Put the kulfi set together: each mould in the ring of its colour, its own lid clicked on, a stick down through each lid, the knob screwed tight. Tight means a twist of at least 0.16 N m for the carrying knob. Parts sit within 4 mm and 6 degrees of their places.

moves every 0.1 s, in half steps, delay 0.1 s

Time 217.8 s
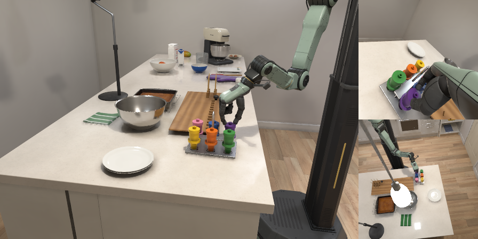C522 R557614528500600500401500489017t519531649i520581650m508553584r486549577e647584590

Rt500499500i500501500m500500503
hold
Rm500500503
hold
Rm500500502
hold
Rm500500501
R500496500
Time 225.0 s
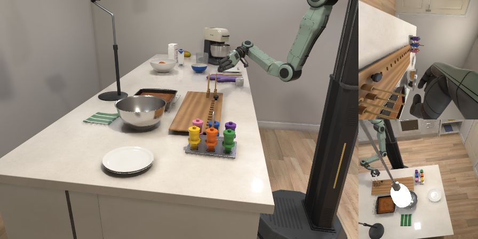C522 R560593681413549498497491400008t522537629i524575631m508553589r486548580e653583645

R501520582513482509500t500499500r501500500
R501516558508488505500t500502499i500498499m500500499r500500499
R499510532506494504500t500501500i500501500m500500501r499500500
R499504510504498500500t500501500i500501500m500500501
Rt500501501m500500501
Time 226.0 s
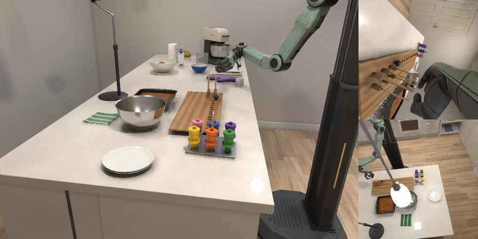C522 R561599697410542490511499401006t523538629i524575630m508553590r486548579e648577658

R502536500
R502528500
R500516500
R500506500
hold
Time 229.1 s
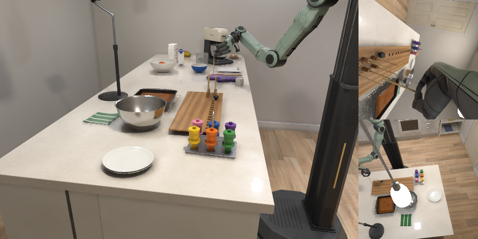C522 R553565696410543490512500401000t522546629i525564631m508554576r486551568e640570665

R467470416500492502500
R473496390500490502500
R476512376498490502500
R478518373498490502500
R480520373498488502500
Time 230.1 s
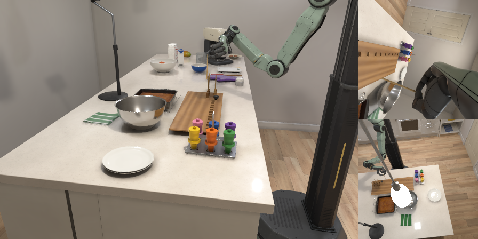C522 R539568631413542473530499405000t522546629i525564631m508554576r486551567e640582635

R478518373498488502500
R480518373498488502500
R479518371498488502500
R477520371498488500500
R477520371498488500500
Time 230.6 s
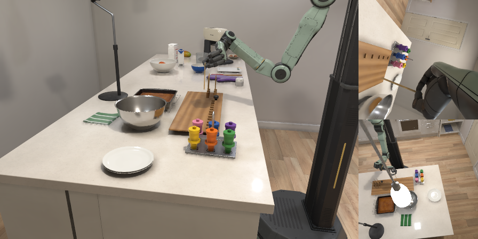C522 R533572598416541464539499408000t522546629i525564631m508554576r486551567e639584623

R478518373498488502500
R478518373498488502500
R477520371498488502500
R477520371498488502500
R478518375498490500500
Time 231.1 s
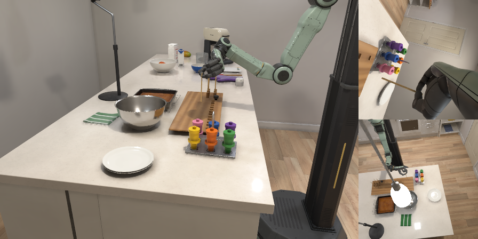C522 R526577559421540454549498413000t522546629i525564631m508554576r486551567e634582613

R481518387498490500500
R484514403498490502500
R488510431500494502500
R493506460500496500500
R497504484t502517490i504482487
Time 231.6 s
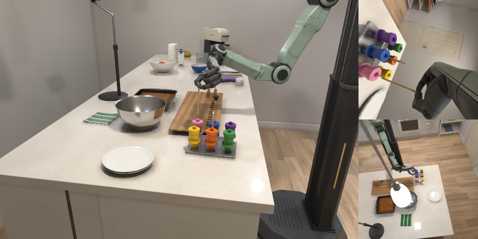C522 R522580537423539449555498416000t522546629i525564631m508554576r486551567e628579605

hold
hold
R500500500
hold
R500504500
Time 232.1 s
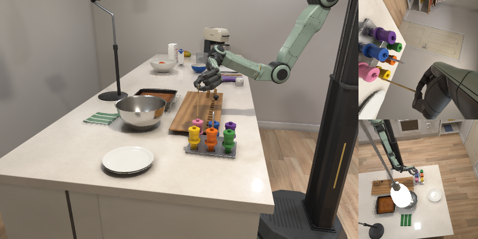C522 R522580535424539448555497417000t522546629i525564631m508554576r486551567e628579605

R500510500502500500500
R502514502504500500500
R502518502504500500500
R502518500
R500516500
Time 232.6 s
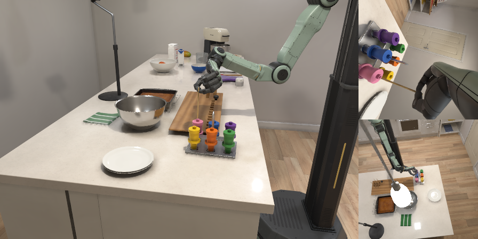C522 R522584536424540449555499417000t522546629i525564631m508554576r486551567e628579605

R500512500
R500508500
hold
hold
hold
R500512500
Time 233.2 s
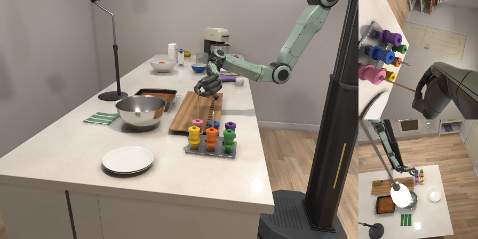C522 R522586536424540449555499417000t522546629i525564631m508554576r486551567e629580605

R500528500
R500550500
R500566500
R502572500
R502568502
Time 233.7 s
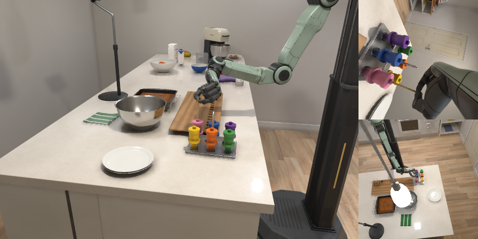C522 R522598536424540449555499417000t522546629i525564631m508554576r486551567e631581606

R500554502
R500540500
R500524500
R500512500t502513493i503486490
R500506500t501504498i501495497
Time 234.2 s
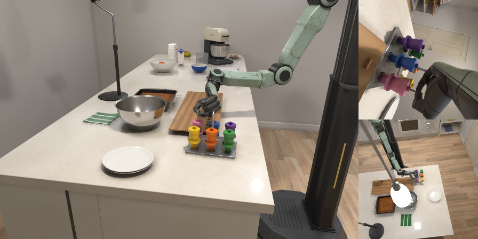C522 R522610536424540449555499417000t522546629i525564631m508554576r486551567e631581606

Rt500499500i500501500
hold
Rt500499500
Rt500497500i499504500m500499503r500499502
Rt500494500i499507500m500499507r500499506
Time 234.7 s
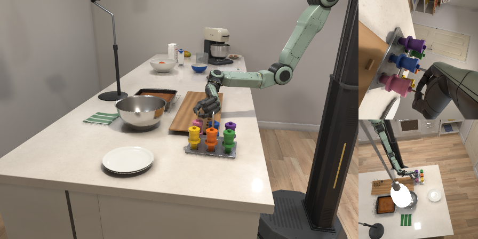C522 R522611536424540449555499417000t522545629i525565631m508554576r486551567e631581606

Rt500493500i499508500m500500507r500497508
Rm500500503r500498508
Rt500499500i500503499m500498505r500499506
Rm500499506
Rr500500502
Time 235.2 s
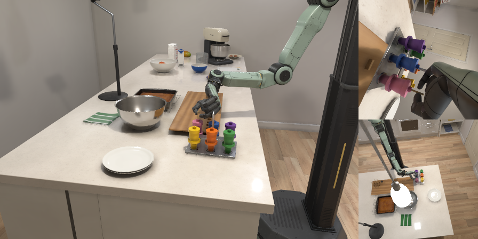C522 R522611536424540449555499417005t522539629i524573631m508552585r486548578e631581606

hold
Rm500500501
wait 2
R500494500
R500486502
R503474508
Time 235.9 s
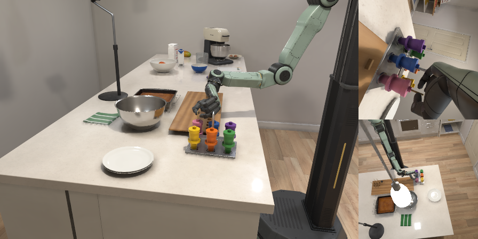C522 R522609536424540449555499417005t522539629i524574630m508552589r486548579e631581606

R506466520500502500500
R512464545500504500500
R518470573500506498500
R524478598500510500500
R530486616500512500500
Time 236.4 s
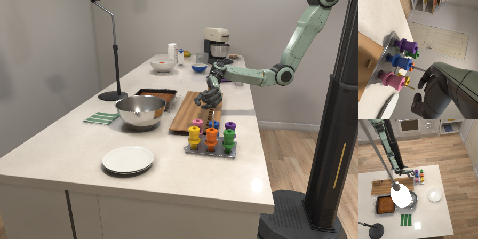C522 R525601548422541452552499415004t522539629i524574630m508552589r486548579e638584611

R532492624500512500500
R530492626500510500500t500499500
R528492626500512500500
R528492626500512500500
R530492626502512498500
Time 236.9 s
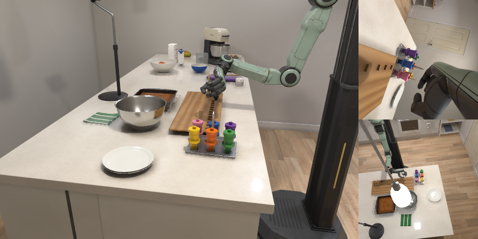C522 R534598583418541461543499410005t522539629i524574630m508552589r486548579e650587618

R530492626502512498500
R530492626500512500500
R530492626500512500500
R528492626502514500500
R528492628502514500500
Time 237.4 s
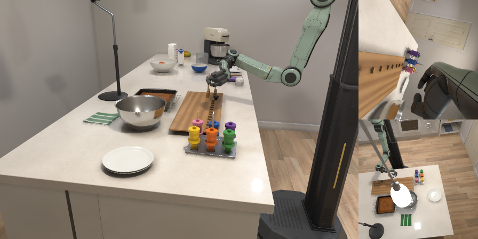C522 R543596618414541470533499406005t522539629i524574630m508552589r486548579e654587625

R530492628502512498500
R530492628502512498500
R528494628500514500500
R528500626500514500500
R530506626502512498500
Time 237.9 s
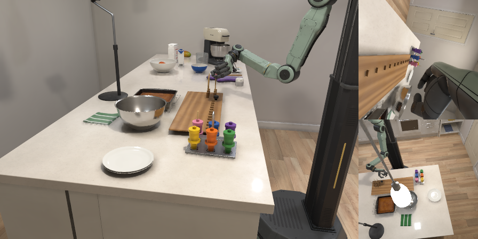C522 R551594653411541480522499402005t522539629i524574630m508552589r486548579e652585636

R530510624502512498500
R525512614502512500500
R522512599502510500500
R516510569502508498500
R509506541
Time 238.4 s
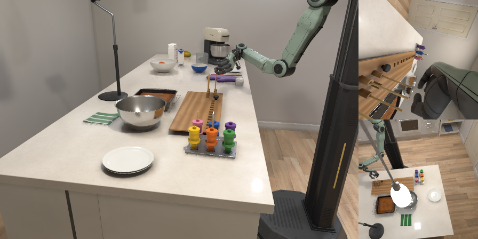C522 R558596683410541488512500401005t522539629i524574630m508552589r486548579e650581649

R503502518
R500500506
hold
R500500500500502500500
hold
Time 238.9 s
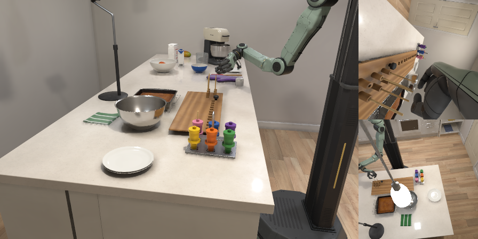C522 R559597687410542490511500401005t522539629i524574630m508552589r486548579e650580651

R500502500
R500508500
R500518500
R500530500
R500538500
